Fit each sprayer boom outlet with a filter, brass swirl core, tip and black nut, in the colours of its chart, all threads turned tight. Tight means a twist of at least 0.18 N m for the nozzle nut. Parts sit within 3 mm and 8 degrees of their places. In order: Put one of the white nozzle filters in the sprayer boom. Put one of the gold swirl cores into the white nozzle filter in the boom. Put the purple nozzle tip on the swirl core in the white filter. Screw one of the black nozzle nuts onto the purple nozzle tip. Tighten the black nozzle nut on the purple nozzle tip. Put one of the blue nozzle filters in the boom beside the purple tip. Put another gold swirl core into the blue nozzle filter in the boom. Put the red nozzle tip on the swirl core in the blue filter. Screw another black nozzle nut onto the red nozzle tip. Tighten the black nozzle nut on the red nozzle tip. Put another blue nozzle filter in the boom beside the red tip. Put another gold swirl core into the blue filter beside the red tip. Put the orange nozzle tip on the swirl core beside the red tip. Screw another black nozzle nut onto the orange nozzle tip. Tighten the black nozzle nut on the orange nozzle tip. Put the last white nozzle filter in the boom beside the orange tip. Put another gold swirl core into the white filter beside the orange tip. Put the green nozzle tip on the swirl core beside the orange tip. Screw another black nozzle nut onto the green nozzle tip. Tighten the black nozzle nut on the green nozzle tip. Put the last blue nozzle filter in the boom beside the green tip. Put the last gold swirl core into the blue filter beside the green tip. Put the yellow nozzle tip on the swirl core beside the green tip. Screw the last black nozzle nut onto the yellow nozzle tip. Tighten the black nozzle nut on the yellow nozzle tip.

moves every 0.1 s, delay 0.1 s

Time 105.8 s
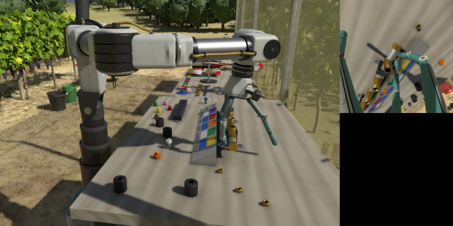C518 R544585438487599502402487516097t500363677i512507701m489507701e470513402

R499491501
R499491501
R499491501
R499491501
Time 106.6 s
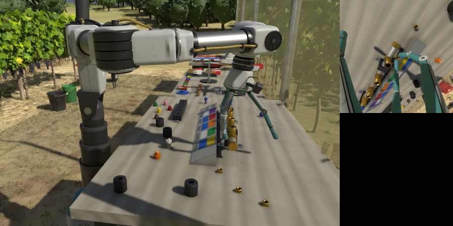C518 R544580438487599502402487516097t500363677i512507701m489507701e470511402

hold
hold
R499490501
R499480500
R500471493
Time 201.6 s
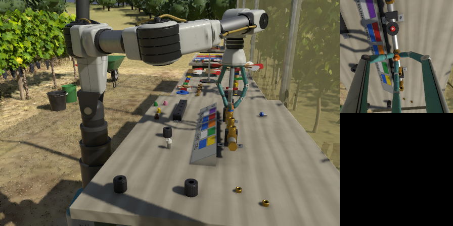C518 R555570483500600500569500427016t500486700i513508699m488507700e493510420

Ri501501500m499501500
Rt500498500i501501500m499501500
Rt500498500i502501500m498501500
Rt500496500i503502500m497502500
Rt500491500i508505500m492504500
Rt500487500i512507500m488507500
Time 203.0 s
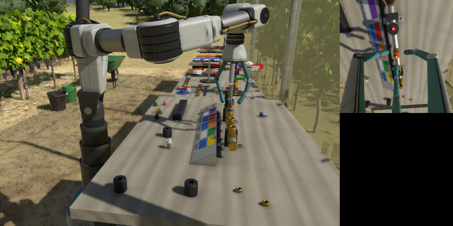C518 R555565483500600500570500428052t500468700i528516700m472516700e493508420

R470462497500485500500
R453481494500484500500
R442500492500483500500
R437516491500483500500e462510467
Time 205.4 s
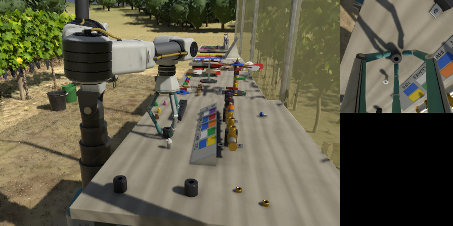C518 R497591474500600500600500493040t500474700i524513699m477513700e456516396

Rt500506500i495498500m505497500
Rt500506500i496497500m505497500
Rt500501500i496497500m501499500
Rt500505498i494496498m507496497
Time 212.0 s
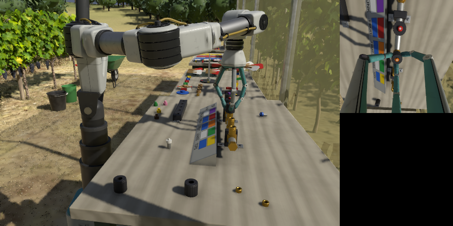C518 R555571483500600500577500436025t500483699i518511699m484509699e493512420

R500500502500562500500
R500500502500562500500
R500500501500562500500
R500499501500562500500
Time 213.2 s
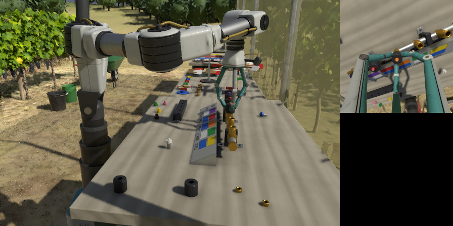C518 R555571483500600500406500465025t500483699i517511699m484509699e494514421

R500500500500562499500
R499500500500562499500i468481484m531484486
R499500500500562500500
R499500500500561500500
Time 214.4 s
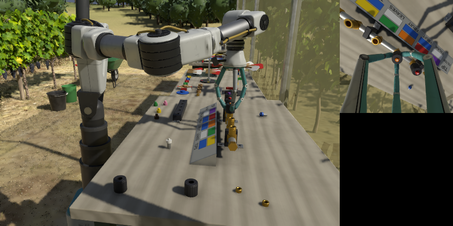C518 R555571482500600500515500599025t500483699i518510699m485510699e494516421

R498500501500538500500
R499500501500520500500m530482487
hold
hold
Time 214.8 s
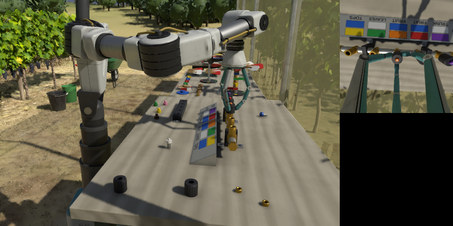C518 R555572482500600500559500581025t500483699i518510699m485510699e494517421

hold
Rt501520493i469485487m527484488
R499500501500498500500t500509498i486493496m512493496
R499500501500494500500t500499500i500500501m500500501
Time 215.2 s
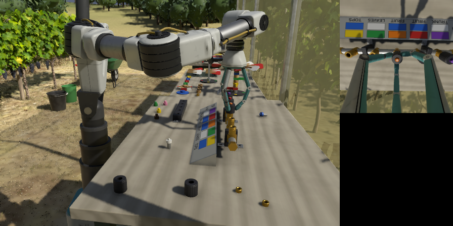C518 R555572482500600500562500578025t500483699i518511699m484510699e494517421

R499500501500487500500t500499500i501500500m499501500
R499500501500470500500t500498500i501501500m499501500
R499500502500452500500i502500499m499501499
R499499502500440500500t500496500i503501500m498502500
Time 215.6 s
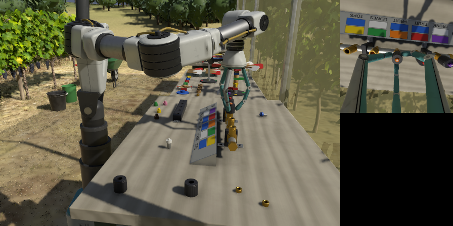C518 R555572482500600500551500586030t500481699i520512699m482511700e494517421

R499498503500434500500t500494500i505502500m495503500
R500498503500432500500t500494500i503502500m496502500
R500498503500432499500i501500500
R499498502500432499500e499496499
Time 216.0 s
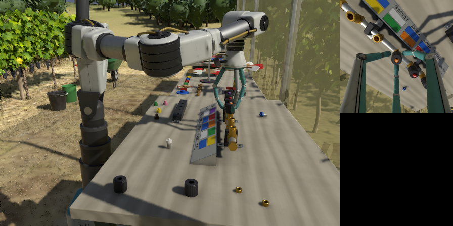C518 R555572483500600500484500599040t500475699i524514699m478514699e494517421

R499498501500432499500
R498498501499431500500
R499499501499431500500
R499499501500431500500
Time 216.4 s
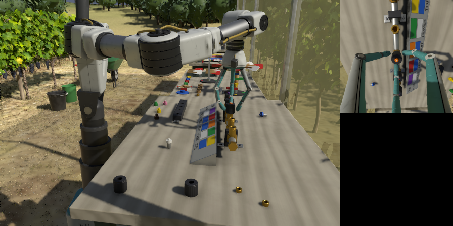C518 R555572483500600500420500560041t500473699i524513699m477514699e494516421

R499499501500432500500
R499499501500432500500
R499499501500431500500
R499499501500431500500
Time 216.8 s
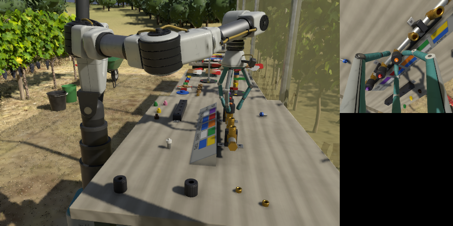C518 R555572483500600500401500487041t500473699i524513699m477514699e494516421

R499499501500431500500
R499498501500432500500
R499498501500432500500e499495498
R499498501500432500500
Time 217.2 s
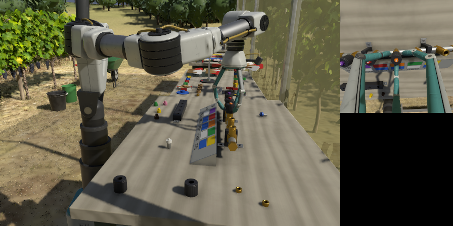C518 R555572483500600500438500421041t500473699i524513699m477514699e494516421

R499499501500431500500
R498499501500431500500
R499499501500431500500
R499498501500432500500
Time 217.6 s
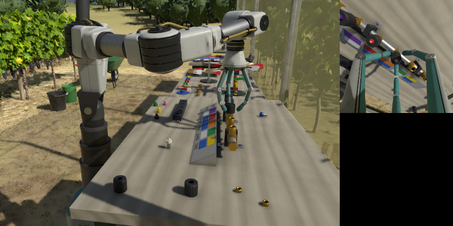C518 R555572483500600500501500400041t500473699i524513699m477514699e494514421

R499498501500432500500
R499499501500432500500
R499499501500431500500
R499499501500431500500
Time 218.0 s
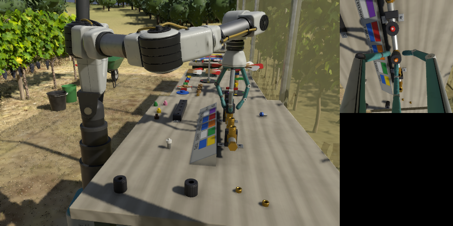C518 R555572483500600500577500436041t500473699i524513699m477514699e494514421

R499499501500431500500
R499499501500432500500
R499499501500435500500e499497499
R499498501500453500500
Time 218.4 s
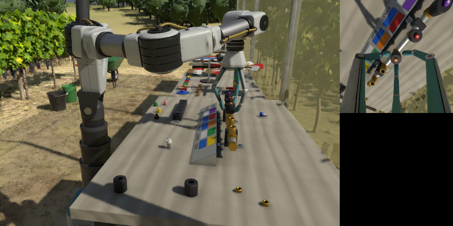C518 R555572483500600500600500508041t500473699i524513699m477514699e494515420

R499498501500473500500
hold
hold
hold
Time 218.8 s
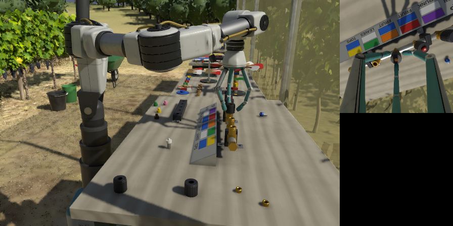C518 R555572483500600500588500547041t500473699i524513699m477514699e494513420

hold
R498499501499501500500t500504500i496499500m504498500
R499499501499502500500
R499499501500503500500t500504500i497498500m504498500
R499499501500506500500t500504500i497498500m504497500
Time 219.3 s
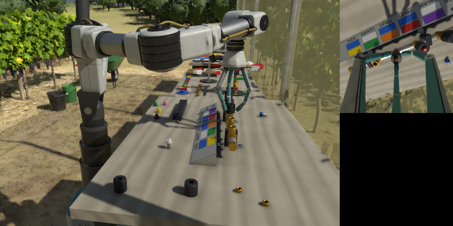C518 R555572483500600500588500547035t500477699i521512699m480512699e494513420

R499499501500514500500t500504500i497498500
R499499501500526500500t500499500m504497500
R499499502500542500500t500501500i500500501m500499500
R499499502500556500500t500510497i489494497m511493496
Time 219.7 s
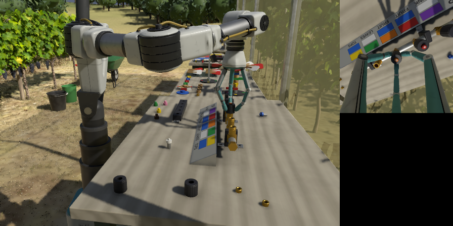C518 R555572483500600500594500534029t500478700i519510699m483510700e494514420

R498498501500565499500t500520494i478488492m522487491
R499498501500569499500m522486491
R499498501500571499500i481489492m520486491
R499498502500572500500m519485492
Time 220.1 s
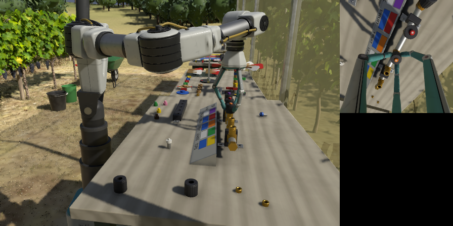C518 R555572483500600500595500469026t500480699i517510699m485511699e494514420

R499498502500572500500
R499498502500572500500e500499500
R499498502500572500500t500519494i478487491m522483490
R499498502500572500500t500522492i475485489m525481488
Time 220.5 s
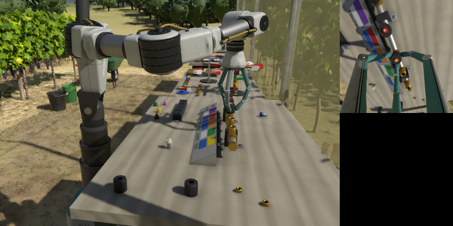C518 R555572483500600500543500410026t500480699i516510699m484511699e494515421

R499498501500571499500t500524491i473483487m528479486
R500498501500571499500
R500498501500572499500
R500498501500572500500
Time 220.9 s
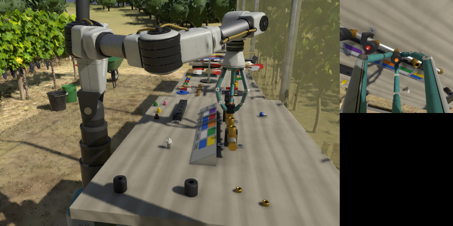C518 R555572483500600500475500403025t500481698i516510699m484511699e494515420

R500498501500572500500
R500498501500572500500
R500498501500572500500e499499499
R500498501500572500500
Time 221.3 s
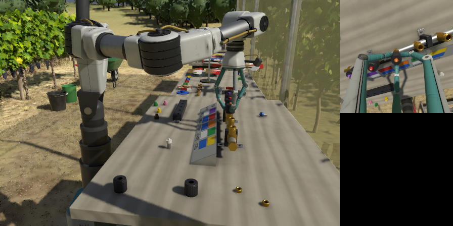C518 R555572483500600500408500460025t500481698i516510699m484511699e494516421

R500498501499572499500
R500498501499572499500
R500498501499571499500t500523492i473482487m528477485
R500498501500571500500
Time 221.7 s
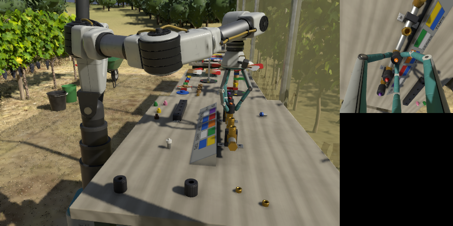C518 R555572483500600500408500539025t500481698i516510699m485511699e494516421

R500498501500572500500
R500498501500572500500
R499498501500572499500
R499498501500572499500m526477486
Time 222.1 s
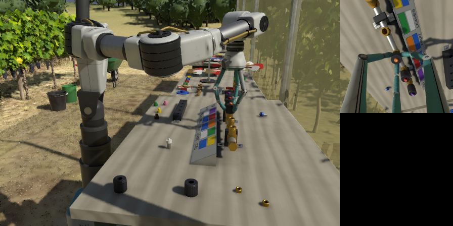C518 R555572483500600500464500593025t500481698i517510699m485510699e494517421

R499498500500572500500e499500499
R499498500500568500500
R499498501500549500500
R499498501500528500500
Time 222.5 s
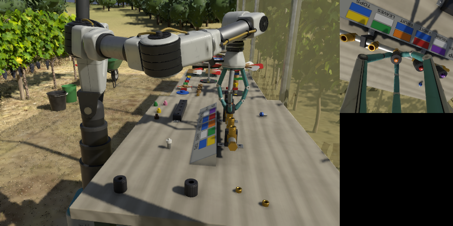C518 R555572483500600500541500591025t500481698i517509699m485510699e494517421

hold
hold
hold
hold
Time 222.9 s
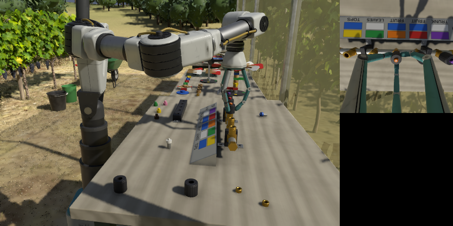C518 R555572483500600500562500578025t500480698i516509699m485510699e494517421

R499497501500499500500t500512496i486491495m514488494
R499497501500498500500t500499500i500500501m500500501
R499498501499494500500i501500500m499500500
R499498501499488500500t500499500i501501500m499501500
R499498501500471500500t500499500i501501499m499501499
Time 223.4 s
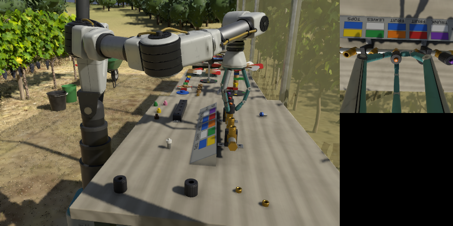C518 R555572483500600500561500579028t500479699i518510700m484510700e494517421

R499498501500453500500t500498500i502501500m498501500
R498498500500440500500t500497500i503501500m497502500
R498498500500434500500i503501500m497502500
R499499501500432500500i503501500m496501500
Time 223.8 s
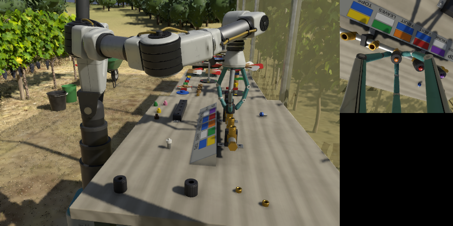C518 R555572483500600500521500598033t500476699i520512699m481512699e494517421

R499499501500431500500t500499500i502501500m497501500
R499499501500431500500
R499499501500431500500
R499498501500432500500e499495498
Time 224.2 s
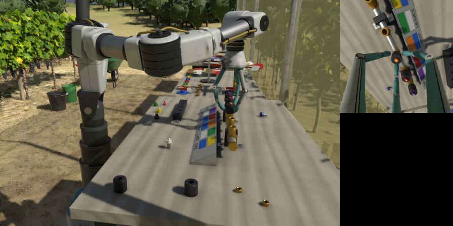C518 R555572483500600500456500590039t500474699i523513699m478513699e494517421

R499499501500432500500t500499500
R499498501500432500500
R499498501500431500500
R499498501500431500500
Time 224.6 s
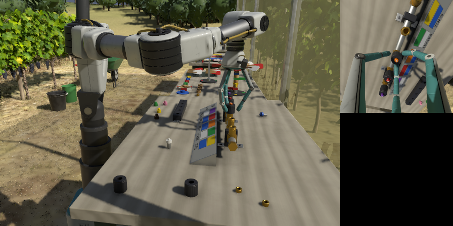C518 R555572483500600500403500525040t500473699i523513699m477514699e494516421

R499499501500431500500
R499499501500431500500
R499499501500431500500
R498499502500432500500
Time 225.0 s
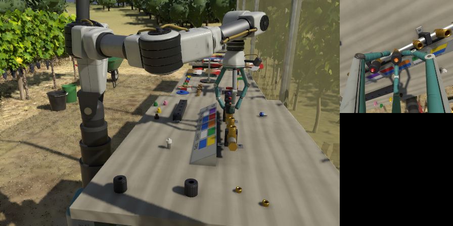C518 R555572483500600500413500450040t500473699i523513699m477514699e494515421

R498499502500432500500
R499499501500432500500
R499499501500431500500
R499498501500431500500e498497498
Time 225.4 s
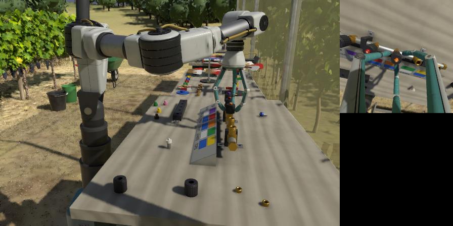C518 R555572483500600499473499404040t500473699i523513699m477514699e494515421

R499498501500431500500
R499498501500431500500
R499499501500431500500
R499499501500432500500
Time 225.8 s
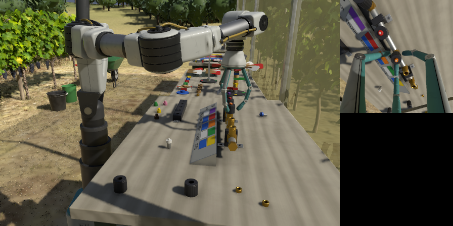C518 R555572483500600500548499412040t500473699i523513699m477514699e494514421

R499499501500432500500
R499499501500432500500
R499499501500431500500
R499498501499431500500
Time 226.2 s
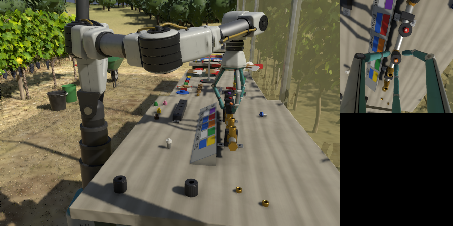C518 R555572483501600500595500470040t500473699i523513699m477514699e494515420

R499498501499435500500
R499498501499453500500
R499499501500473501500
hold
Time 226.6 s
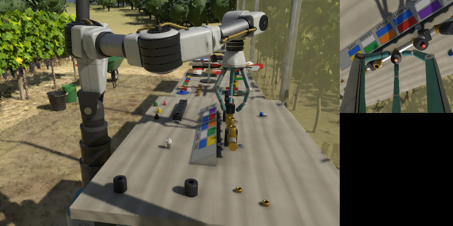C518 R555572483501600500592500540040t500473699i523513699m477514699e494514420

hold
hold
hold
R498499501500501499500t500504500i496498500m504498500
R498499501500502499500e498497498
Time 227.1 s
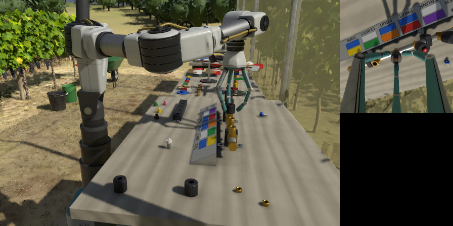C518 R555572483500600500587500549040t500473699i523513699m477514699e494515421

R499498501500503499500m504498500
R499498501500506500500t500503500i496498500m503497500
R499498501500514500500t500503500i496498500m503497500
R499499501500526500500t500503500i496498500m503498500
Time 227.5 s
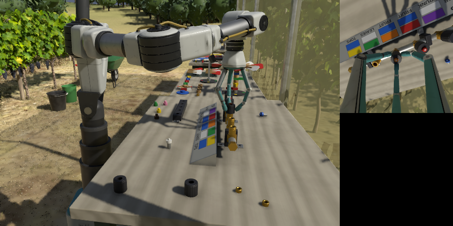C518 R555572483500600500589500547032t500477699i519511699m481511699e494514420

R499499501500542500500i495497498m505497498
R499499501500556500500t500512496i483491494m516490494
R499499501500565500500t500521492i472485488m526483488
R499499501500570500500t500524491i470484486m529481486
